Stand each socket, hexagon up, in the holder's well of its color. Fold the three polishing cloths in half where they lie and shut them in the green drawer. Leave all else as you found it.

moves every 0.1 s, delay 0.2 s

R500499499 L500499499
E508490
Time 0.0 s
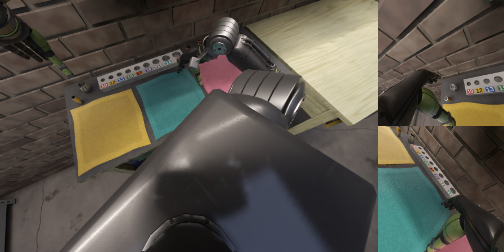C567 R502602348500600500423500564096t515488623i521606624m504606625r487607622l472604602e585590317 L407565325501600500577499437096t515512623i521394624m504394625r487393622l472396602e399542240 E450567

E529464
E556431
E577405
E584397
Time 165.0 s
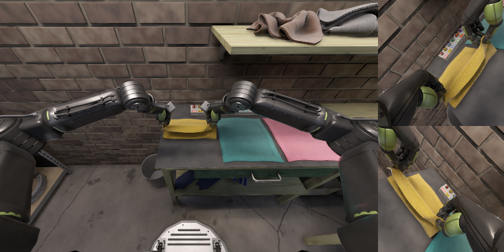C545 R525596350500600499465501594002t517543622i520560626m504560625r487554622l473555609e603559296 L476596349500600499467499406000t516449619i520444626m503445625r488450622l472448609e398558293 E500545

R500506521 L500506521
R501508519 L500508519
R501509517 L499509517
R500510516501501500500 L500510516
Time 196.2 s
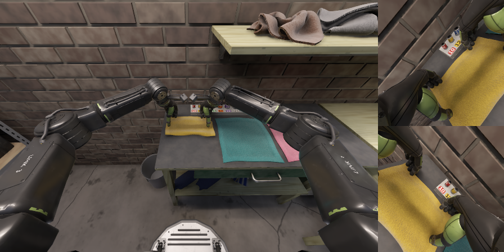C545 R522612371504598483476517595071t515504625i521589625m504590625r487590622l472592608e584566305 L479612371496598483477483404070t515496624i521411625m504411625r487410622l472408608e417563303 E500545

R500500493 L500500493
R500500493 L500500493
R500500492m501497500 L500500493
R500499493 L500500493
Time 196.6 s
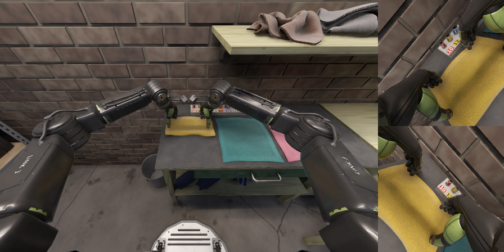C545 R522612369504599484476517596072t515504625i521590625m504591625r487590622l472592608e585566304 L479613369496599483477483404070t515496624i521410625m504411625r487410622l472408608e416564302 E500545

R501499493 L500500493
R501500493 L500500493i500502500
R500500493m500498500 L500500493m499501500
R500499493i501498500 L500500493
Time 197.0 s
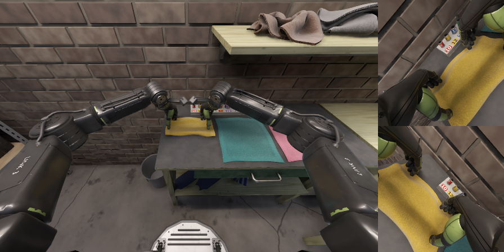C545 R522612366504599484476517596071t515504625i521590625m504590625r487590622l472592608e587566303 L479613366496599484477483404071t515496624i521409625m504410625r487410622l472408608e414564302 E500545

R500499493 L500499493i500502501
R500500493i500497500 L499499493i500502501
R500499493 L499500493m500502501
R500499495 L500500495i500503500
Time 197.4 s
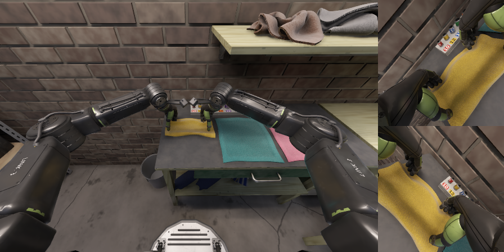C545 R522612364504599484476517596071t515504625i522590625m504589625r487590622l472592608e588567303 L479613364496599484477483404071t515496624i521410625m504410625r487410622l472408608e413564301 E500545

hold
Lm500503500
Rm499499500 L500500498
Li501503500
